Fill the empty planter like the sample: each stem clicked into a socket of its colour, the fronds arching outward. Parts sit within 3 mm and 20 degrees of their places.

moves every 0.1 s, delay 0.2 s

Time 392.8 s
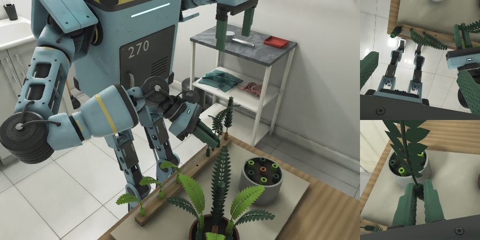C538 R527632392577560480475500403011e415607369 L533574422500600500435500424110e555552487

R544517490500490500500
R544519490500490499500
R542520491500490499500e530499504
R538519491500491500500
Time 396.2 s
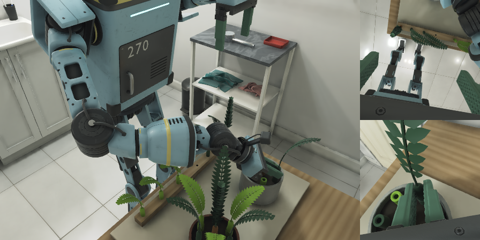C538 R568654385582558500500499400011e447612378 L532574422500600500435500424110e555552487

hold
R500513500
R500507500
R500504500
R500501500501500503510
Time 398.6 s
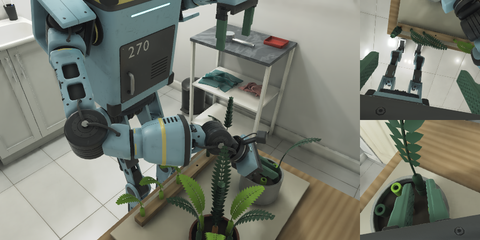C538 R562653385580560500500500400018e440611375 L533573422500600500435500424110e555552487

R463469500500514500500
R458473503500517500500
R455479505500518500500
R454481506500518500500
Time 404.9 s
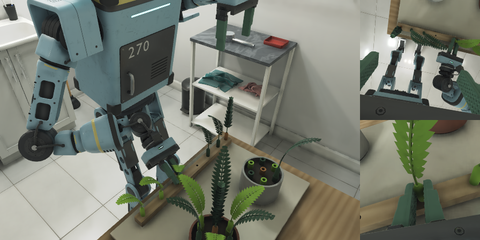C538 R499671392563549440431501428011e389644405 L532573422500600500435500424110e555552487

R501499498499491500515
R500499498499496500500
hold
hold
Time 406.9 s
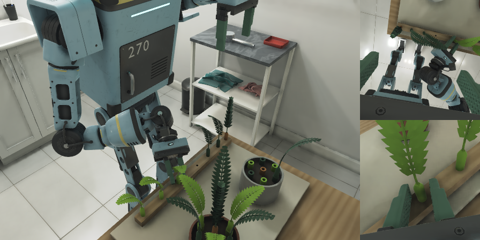C538 R498671391522548415403500475026e411657425 L533574422500600500435500424110e555552487

R499500501500513500500
R499501501500509500500e513502513
R499500500500505500500
hold
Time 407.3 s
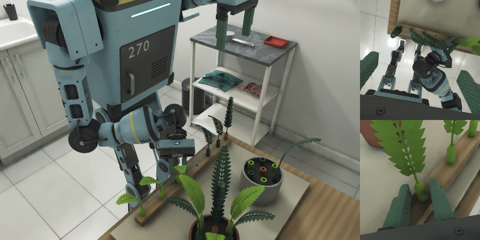C538 R498671391504548413400500496026e420659431 L533574422500600500435500424110e555552487

hold
R500500500500500500480
hold
hold
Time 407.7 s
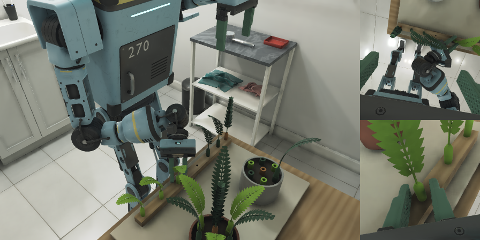C538 R497671391503548413400500497022e420659432 L533574422500600500435500424110e555552487

hold
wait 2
R500497500e501501504
R500492500e501502508
R500485500e503502512
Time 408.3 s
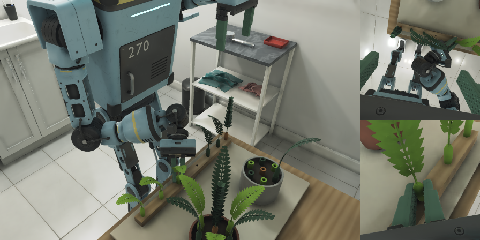C538 R497671391503548413400500497011e420659433 L533574422500600500435500424110e555552487

R501476500500499500500e505501514
R504475496500496500500e503500510
R507482490500491500500e498500499
R511487485500487500500e493499486
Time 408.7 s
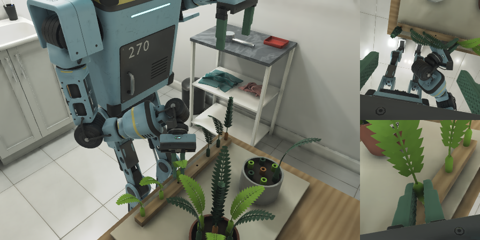C538 R498663391505549413400500495011e421659438 L532573422500600500435500424110e555552487

R514491484500484500500
R518494486500482500500
R520498488500481500500
R521500490500482499500
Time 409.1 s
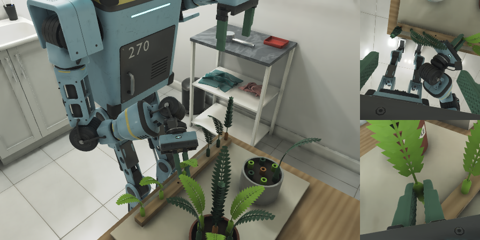C538 R504659384524549416404500472011e418658430 L533574422500600500435500424110e555552487

R521499491500482499500
R522497492500482500500
R523495492500482500500e496490472
R523495493500482500500
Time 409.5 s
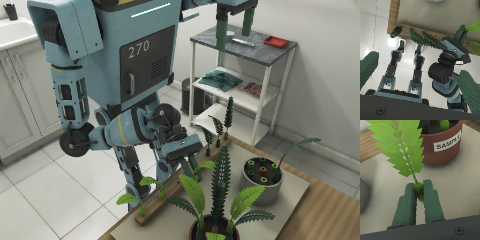C538 R514658380546548426415500447011e414656421 L533574422500600500435500424110e555552487

R523494495501482500500
R523492497501482500500
R523490498500482499500
R523490501500482499500
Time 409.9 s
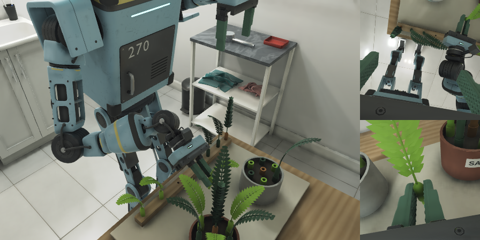C538 R524656378564549441432500426011e414651409 L533574422500600500435500424110e555552487

R523489503500482500500
R524487505500482500500
R524486507501481500500
R524486510501481500500
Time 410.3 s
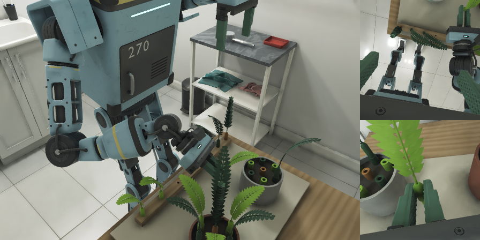C538 R534651379578548460455499411011e416645399 L533574422500600500435500424110e555552487

R524487511500482500500
R525488513500482500500e515479478
R525489514500482499500e517478479
R526493515501482500500
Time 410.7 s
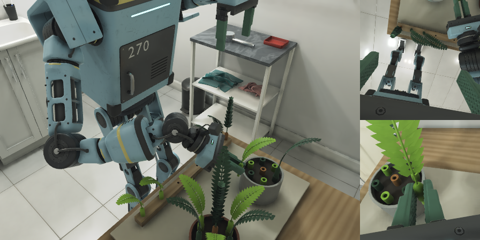C538 R544646384586549483481499402011e422636389 L533574422500600500435500424110e555552487

R526497514501482500500
R526500514500483500500
R523504513500484500500
R518505510501488500500
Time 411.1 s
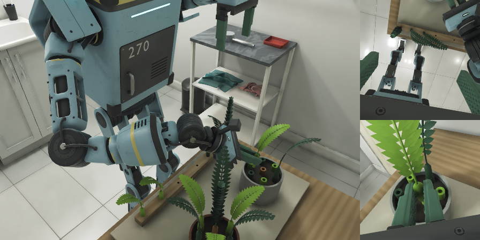C538 R556644390587549506507500400011e431627382 L533574422500600500435500424110e555552487

R511504505501493499500
R505502503500497500500
R501500501
hold
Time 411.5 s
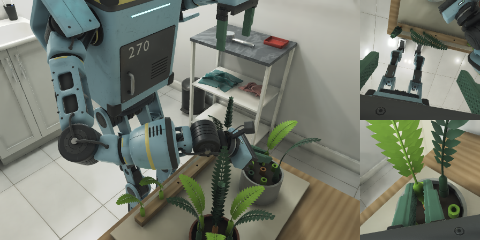C538 R561646393586549517520500402011e437624382 L533574422500600500435500424110e555552487

hold
hold
hold
R506501501
R512501503
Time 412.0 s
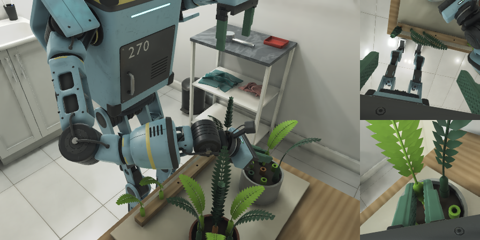C538 R561646393586549517520500402011e437624382 L533574422500600500435500424110e555552487

R517501505
R517503505
R514503503
R510503502
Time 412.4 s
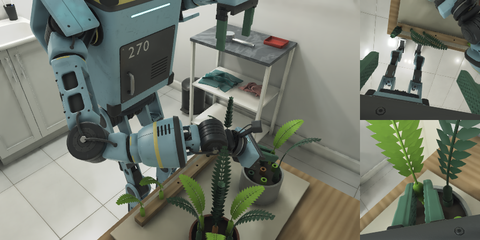C538 R567647395585549517520500402011e443624384 L533574422500600500435500424110e555552487

R506504501
R502507500
R500509500
R500510501
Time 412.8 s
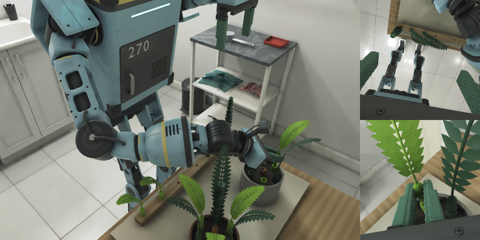C538 R570649395586549517520500402011e446625385 L533574422500600500435500424110e555552487

R500507500
R499504500
hold
hold
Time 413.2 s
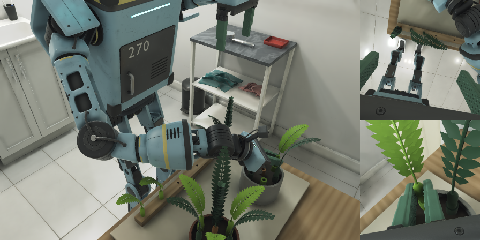C538 R571652395586549517520500402011e446626386 L533574422500600500435500424110e555552487

R499505500
R499510500
R499513500
R499514500
R499517500
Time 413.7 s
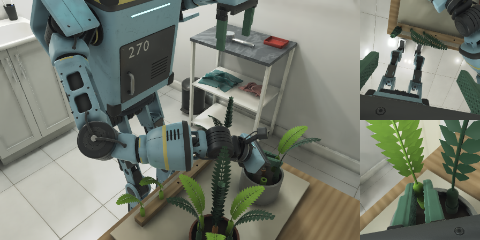C538 R571653395586547517520500402011e446627387 L532573422500600500435500424110e555552487

R499519500
hold
R499519500
hold
